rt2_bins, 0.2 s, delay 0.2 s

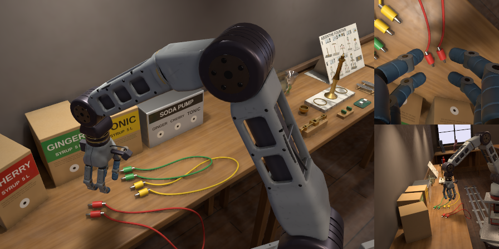R 693 -363 1037, 4 -2 -100, 54 84 0, 32, tips 18 -24 146, 18 24 147, -18 24 147, -18 -24 147. Base. Camera 659 304 1682, -24 -77 -58, -95 30 0

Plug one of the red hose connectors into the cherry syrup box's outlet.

0 139 129 122 128 129 148 191 128 128 128 128 128 128 128 128 128 128 128 128 128 128 128
